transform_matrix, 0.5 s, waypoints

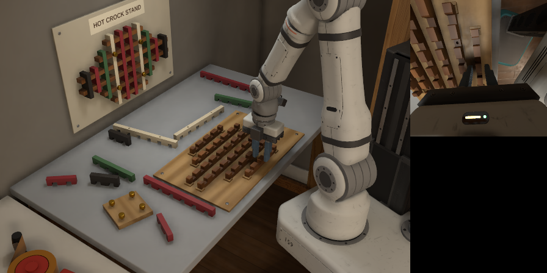R 43 -307 842, 1 0 -100, -33 94 0, 27. Base. Camera 803 534 1671, -46 -69 -56, -83 56 -2
matrix: -0.944 -0.329 0.006 0.043 -0.329 0.944 0.002 -0.307 -0.006 0.000 -1.000 0.842; gripper: 0.027
base: 0.000 0.000 0.000

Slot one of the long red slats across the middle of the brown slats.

matrix: -0.999 -0.052 0.002 0.099 -0.052 0.999 -0.004 -0.304 -0.001 -0.004 -1.000 0.875
